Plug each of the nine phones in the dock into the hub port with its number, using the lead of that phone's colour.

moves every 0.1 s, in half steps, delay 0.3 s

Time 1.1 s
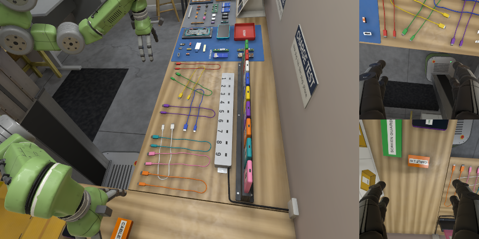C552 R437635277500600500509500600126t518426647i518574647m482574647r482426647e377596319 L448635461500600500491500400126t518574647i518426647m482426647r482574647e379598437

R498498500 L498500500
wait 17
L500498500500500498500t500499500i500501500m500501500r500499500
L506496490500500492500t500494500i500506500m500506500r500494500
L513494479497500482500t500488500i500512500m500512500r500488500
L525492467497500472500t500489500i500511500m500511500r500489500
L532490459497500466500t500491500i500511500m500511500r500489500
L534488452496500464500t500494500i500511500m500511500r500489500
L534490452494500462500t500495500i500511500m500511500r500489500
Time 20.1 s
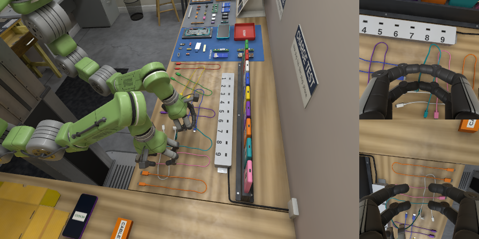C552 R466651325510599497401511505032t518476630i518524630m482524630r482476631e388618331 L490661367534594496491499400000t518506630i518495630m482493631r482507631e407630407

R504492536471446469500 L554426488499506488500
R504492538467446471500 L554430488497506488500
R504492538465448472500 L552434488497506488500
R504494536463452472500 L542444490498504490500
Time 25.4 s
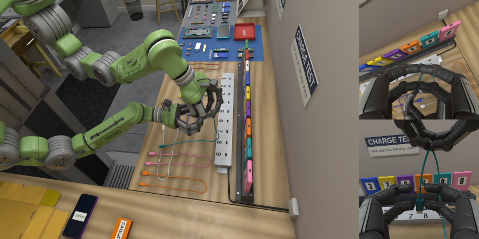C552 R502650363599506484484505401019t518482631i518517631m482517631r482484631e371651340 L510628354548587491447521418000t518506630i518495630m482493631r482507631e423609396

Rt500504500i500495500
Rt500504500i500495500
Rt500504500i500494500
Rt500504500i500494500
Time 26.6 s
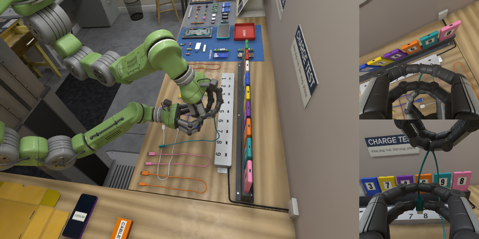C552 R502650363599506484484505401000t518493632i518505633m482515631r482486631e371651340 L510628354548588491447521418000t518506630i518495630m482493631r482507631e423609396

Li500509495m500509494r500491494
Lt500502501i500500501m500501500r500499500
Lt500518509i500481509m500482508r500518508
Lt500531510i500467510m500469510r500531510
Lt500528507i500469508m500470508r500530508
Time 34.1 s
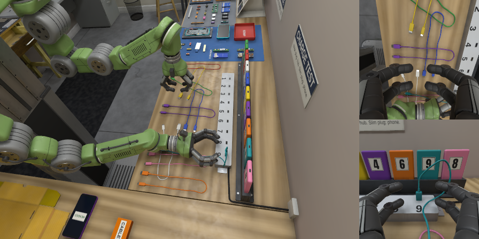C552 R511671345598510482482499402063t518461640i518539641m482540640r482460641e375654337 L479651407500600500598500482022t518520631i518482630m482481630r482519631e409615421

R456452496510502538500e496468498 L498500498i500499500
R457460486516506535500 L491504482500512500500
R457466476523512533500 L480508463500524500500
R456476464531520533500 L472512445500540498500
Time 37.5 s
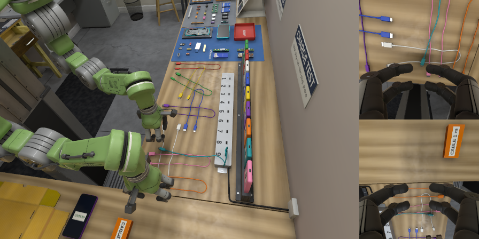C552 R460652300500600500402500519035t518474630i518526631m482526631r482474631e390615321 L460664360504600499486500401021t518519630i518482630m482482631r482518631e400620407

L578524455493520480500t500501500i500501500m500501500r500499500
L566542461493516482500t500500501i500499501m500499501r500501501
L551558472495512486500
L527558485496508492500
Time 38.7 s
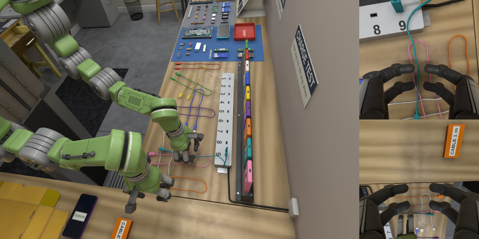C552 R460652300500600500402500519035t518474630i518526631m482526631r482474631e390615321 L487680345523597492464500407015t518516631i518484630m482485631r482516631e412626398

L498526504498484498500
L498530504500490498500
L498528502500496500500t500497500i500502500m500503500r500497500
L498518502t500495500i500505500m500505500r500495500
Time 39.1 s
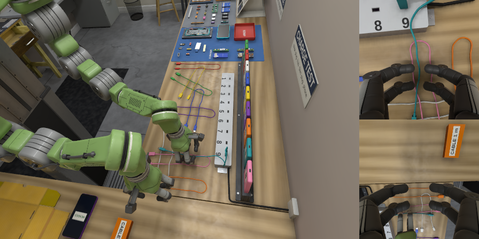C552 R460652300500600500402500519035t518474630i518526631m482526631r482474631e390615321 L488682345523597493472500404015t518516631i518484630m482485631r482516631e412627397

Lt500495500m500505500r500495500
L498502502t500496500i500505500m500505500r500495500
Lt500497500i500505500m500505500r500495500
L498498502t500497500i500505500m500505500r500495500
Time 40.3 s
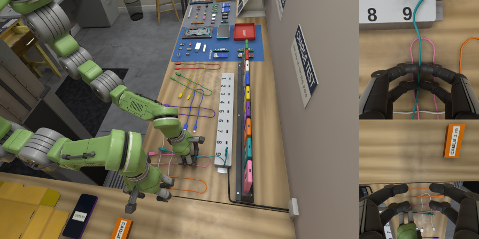C552 R460652300500600500402500519035t518474630i518526631m482526631r482474631e390615321 L488688345524597494476500403000t518508632i518493632m482493633r482508633e412629398

hold
Rt500503501i500497500m500497500r500503500 L498496502
Rt500504499i500496498m500496498r500504498 L494476504
Rt500509497i500488495m500488495r500512495 L488454507500500498500
Rt500501499i500497499m500498499r500502499 L478432509500500496500
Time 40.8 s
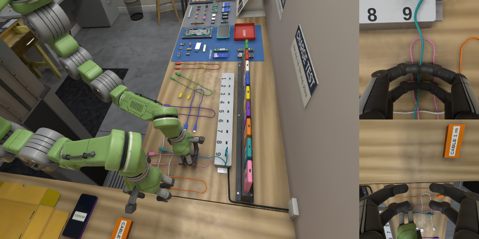C552 R460652300500600500402500519035t518474630i518526631m482526631r482474631e390615321 L488688345524597494476500403000t518507631i518494631m482494631r482506631e412629398

Rt500504498i500492497m500492497r500508497 L467422513500498496500
Rt500497502i500505503m500504503r500496503 L459420518498498496500
L455422520498498494500
L455424522500498492500
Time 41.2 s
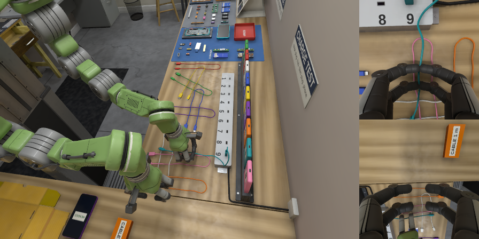C552 R460652300500600500402500519022t518481629i518518628m482519628r482481628e390615321 L486682346525597494476500403000t518507631i518494631m482494631r482506631e410628399

R498498504500498500500 L463424522500498492500
R501496512498492494500 L491424522500498492500i500511493
R503494524493482484500 L521426523500496490500
R506494538489470476500 L549436522500496490500
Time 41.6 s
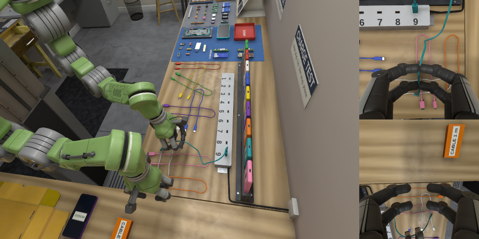C552 R460652300500600500402500519027t518478630i518522631m482521630r482479630e390615321 L477664350530595493477500403000t518507631i518494631m482494631r482506631e402627403

R506494548485460473500 L565446519498498492500
R506494554481452471500 L573452515498498492500
R506494554479446469500 L573454515500498492500
R506492552475444469500 L573452515500498492500
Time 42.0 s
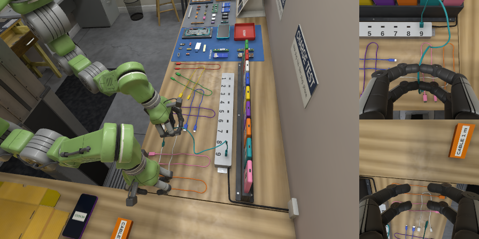C552 R461651304510599497401510506028t518478631i518522631m482522631r482478631e386620324 L480649354537593493480500402000t518507631i518494631m482494631r482506631e402622404

R506492552471446471500 L573452515498498492500
R506492554469448473500 L571454515498498490500
R508494554467448473500 L569456517498498490500
R508494552463450472500 L557462514498500492500
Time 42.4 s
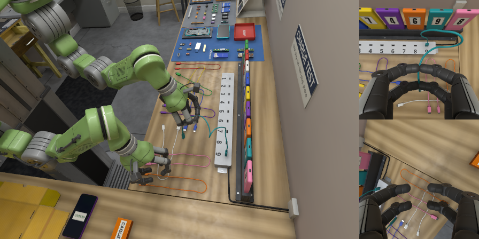C552 R463650314531594491408528471028t518478631i518522631m482522631r482478631e375630330 L494640357541591493481501402000t518507631i518494631m482494631r482506631e412616402

R508494552461452472500 L542470510498500494500
R506494552459454474500 L522484505
R508496552457458474500
R510498552457464472500 L498498500
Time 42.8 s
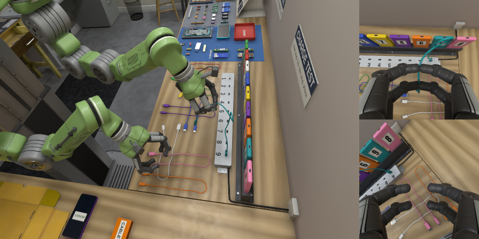C552 R466648326557581485438531428028t518478631i518522631m482522631r482478631e364637332 L511630360546588492482500402000t518507631i518494631m482494631r482506631e422609400

R512502554461470470500
R514504555467478469500
R516506555473484467500
R516508555482492465500
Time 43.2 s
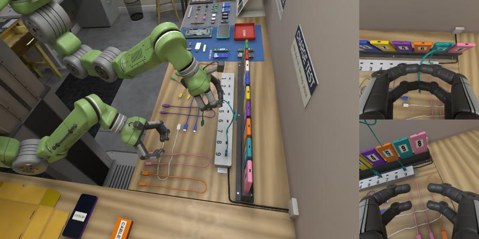C552 R468647336574565483465517408028t518478631i518522631m482522631r482478631e354642332 L514628361547588492482500402000t518507631i518494631m482494631r482506631e424608400

R519510557488496462500
R519510559492498462500
R520512557492500462500
R520512555494500464500
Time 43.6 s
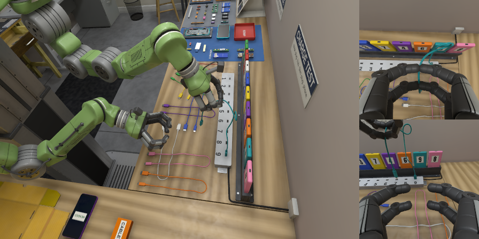C552 R472648348590539482481500402028t518478631i518522631m482522631r482478631e349647329 L514628361548588491482500402000t518507631i518494631m482494631r482506631e424608400

R518512553495500466500
R514508543495500472500e525526517
R509504530497498480500e514516509 Le500498500
R505502516497498488500
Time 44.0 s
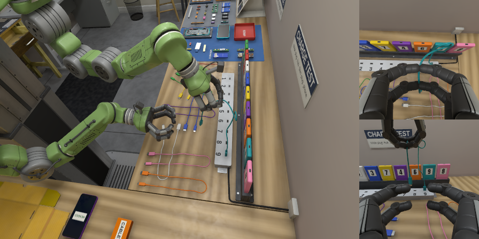C552 R477650360597513481481500402028t518478631i518522631m482522631r482478631e352652330 L514628361548588491482500402000t518507631i518494631m482494631r482506631e424608400

hold
R498500500500500500500
hold
R498498500
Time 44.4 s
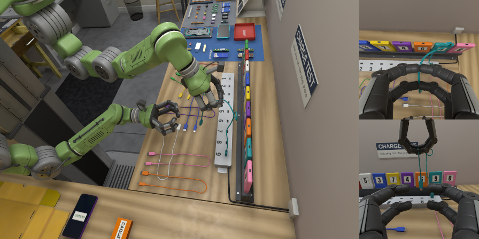C552 R480651367598498482482500402028t518478631i518522631m482522631r482478631e356655333 L514628361548587491482500402000t518507631i518494631m482494631r482506631e423607400

R500498500
R508496500500506500500
R516494497500512500500
R522494499500518502500
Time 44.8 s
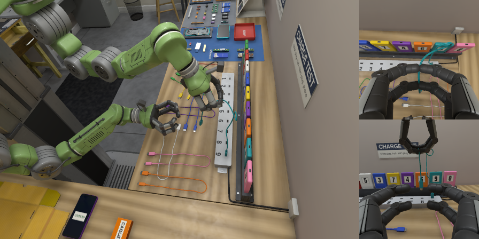C552 R480651367598498482482500402028t518478631i518522631m482522631r482478631e356655333 L514628361548588491482500402000t518507631i518494631m482494631r482506631e423607400

R524496499500520502500
R526494499500520502500
R526494497500518502500
R526494497500518502500
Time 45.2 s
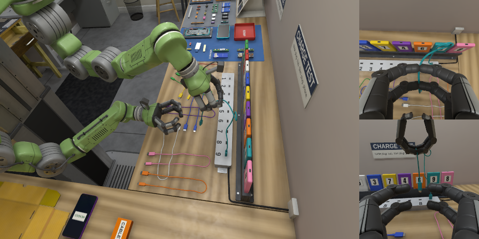C552 R483650367597498474474500403028t518478631i518522631m482522631r482478631e361655336 L514628361548588491482500402000t518507631i518494631m482494631r482506631e423607400

R524494497500518502500
R522494499500518502500
R518496499500514502500
R510496500500508500500
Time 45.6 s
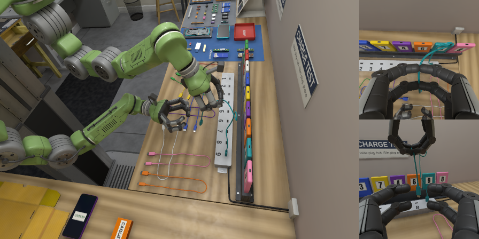C552 R489649366592499461461500408028t518478631i518522631m482522631r482478631e370653343 L514628361548588491482500402000t518507631i518494631m482494631r482506631e423607400

hold
hold
hold
hold
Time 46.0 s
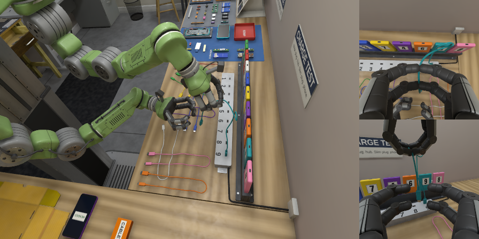C552 R493649365588500452452499412028t518478631i518522631m482522631r482478631e377651349 L514628361548588491482500402000t518507631i518494631m482494631r482506631e423607400

hold
hold
R496500498
hold
hold
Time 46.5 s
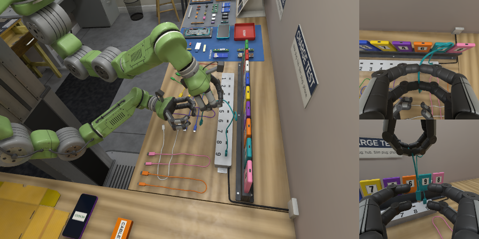C552 R493649365588500452452499412028t518478631i518522631m482522631r482478631e377651349 L514628361548588491482500402000t518507631i518494631m482494631r482506631e423607400

hold
R506498498502496506500
R512498493505490512500
R514496489507486516500
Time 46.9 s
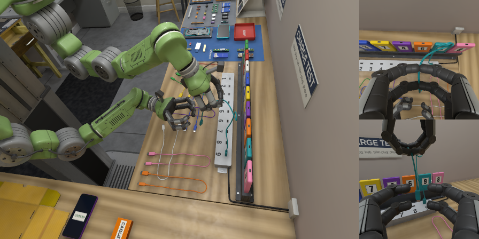C552 R492649365588500452452499412028t518478631i518522631m482522631r482478631e376651348 L514628361548588491482500402000t518507631i518494631m482494631r482506631e423607400

R515498487507484516500
R523498487505486512500
R531502487504490510500t500505500i500497500m500497500r500503500
R531502487t500507500i500495500m500495500r500505500
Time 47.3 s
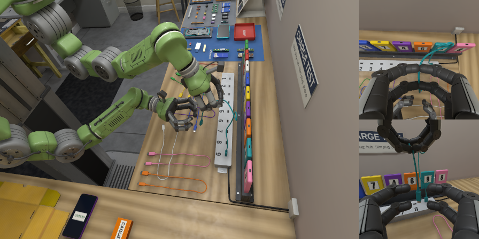C552 R495649364590508457457498410028t518478631i518522631m482522631r482478631e376651347 L514628361548588491482500402000t518507631i518494631m482494631r482506631e423607400

R526502489i500495500m500495500r500505500
R514502493i500495500m500495500r500505500
Rt500502500i500495500m500495500r500505500
Ri500495500m500495500r500505500
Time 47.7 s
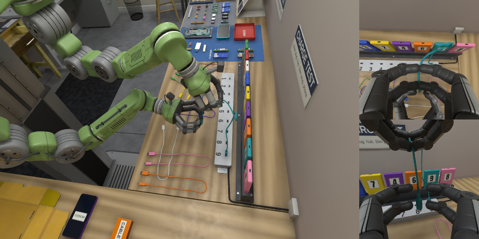C552 R502650361592516464464498407020t518484631i518519631m482519631r482481631e378650345 L514628361548588491482500402000t518507631i518494631m482494631r482506631e423607400

Rt500503500i500495500m500495500r500505500
Rt500503500i500495500m500498500r500502500
Rt500504500i500495500m500500499r500500499
Rt500504500i500495500m500500499r500500499
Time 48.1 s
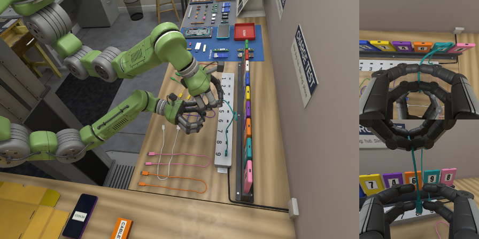C552 R503650361592515464464498407011t518486631i518513631m482513631r482487631e379650345 L514628361548588491482500402000t518507631i518494631m482494631r482506631e423607400

Rt500504500i500495500
Rt500504500i500495500
Rt500504500i500494500
Rt500500499i500498499
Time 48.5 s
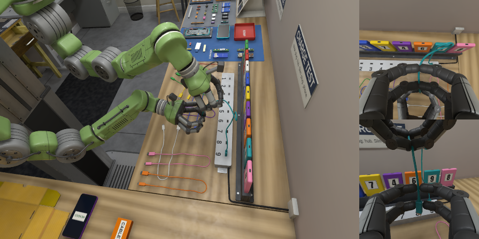C552 R503650361592516464464498407002t518490631i518508631m482514631r482487631e379650345 L514628361548588491482500402000t518507631i518494631m482494631r482506631e423607400

Rt500510492i500484489m500486492r500514492
Rt500518485i500473477m500474482r500526482
Rt500524480i500467467m500468473r500532473
Rt500521483i500469472m500477482r500523482
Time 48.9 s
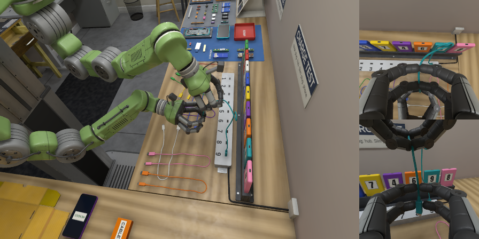C552 R503650361592515464464498407000t518491632i518507633m482514631r482487631e379650345 L514628361548588491482500402000t518507631i518494631m482494631r482506631e423607400

Rt500517489i500473480m500481487r500519487
Rt500515491i500475483m500483488r500517489
hold
Rt500516489r500517487
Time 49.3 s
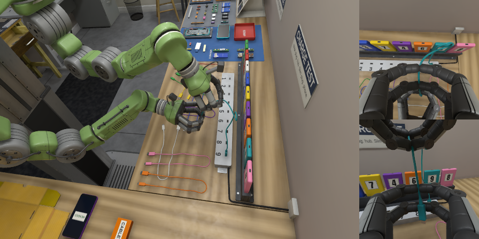C552 R503650361592515464464498407000t518493628i518506629m482506627r482495627e379650345 L514628361548588491482500402000t518507631i518494631m482494631r482506631e423607400

Ri500474481m500482487
Rt500516489i500475481
Rt500510493i500483488m500489492r500510493
Rt500497499i500500497m500503500r500496500
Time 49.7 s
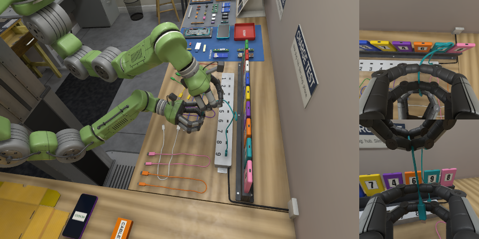C552 R503650361592515464464498407000t518493629i518506630m482506628r482495627e379650345 L514628361548588491482500402000t518507631i518494631m482494631r482506631e423607400

Rt500488501i500513500m500513503r500486503
Rt500487502i500515501m500514503r500485504
Ri500514502r500489503
Ri500506501
Rt500500499
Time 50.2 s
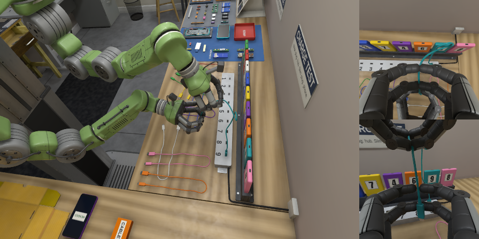C552 R503650361592515464464498407010t518485630i518512629m482512629r482487629e379650345 L514628361548588491482500402000t518507631i518494631m482494631r482506631e423607400

Rt500501499
Rt500501500
hold
hold
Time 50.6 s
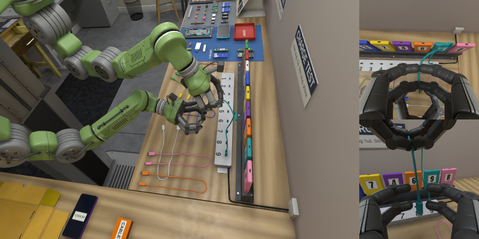C552 R503650361592516464464498407025t518479630i518521631m482520630r482480631e379650345 L514628361548588491482500402000t518507631i518494631m482494631r482506631e423607400

hold
R494498502
R490498502
R488496505
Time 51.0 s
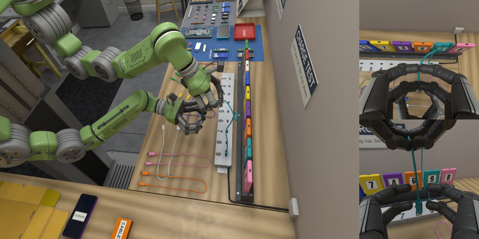C552 R503650361592515464464498407025t518480631i518521631m482520630r482480631e379650345 L514628361548588491482500402000t518507631i518494631m482494631r482506631e423607400

R490496504
hold
hold
hold
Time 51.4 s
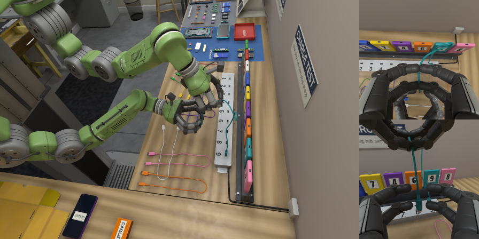C552 R502650361592515464464498407025t518480631i518521631m482520630r482480631e378650345 L514628361548588491482500402000t518507631i518494631m482494631r482506631e423607400

L498498506500486500500
L497498512500474500500
L497498512500468500500
L495500512500468500500
L495498514502468500500
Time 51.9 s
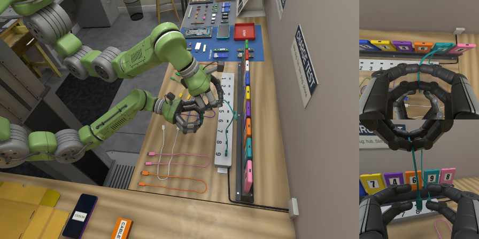C552 R502650361592516464464498407025t518480631i518521631m482520630r482480631e378650345 L514628362548588493486500401000t518507631i518494631m482494631r482506631e423607400

L495498514502468500500
L495496512500468498500
L493500512500470500500
L494498508500482500500
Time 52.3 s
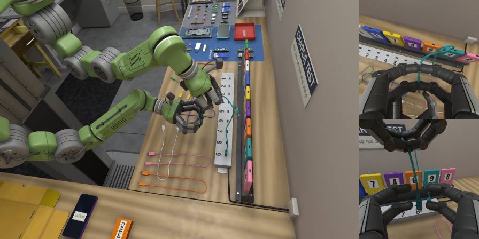C552 R501650361592515464464498407025t518480631i518521631m482520630r482480631e378650345 L513628365548588504509500400000t518507631i518494631m482495631r482506631e423606398

hold
hold
hold
R500500498
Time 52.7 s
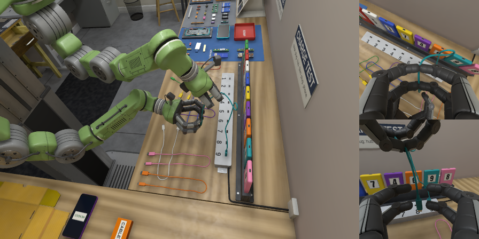C552 R501650361592515464464498407025t518480631i518521631m482520630r482480631e378650345 L513628367546588514528500404000t518507631i518494631m482495631r482506631e424605396

R502500498t500503500i500497500m500497500r500503500
Rt500505500i500495500m500495500r500505500
Ri500495500r500505500
Rt500503500i500495500m500495500r500505500
Rt500503500i500495500m500495500r500505500
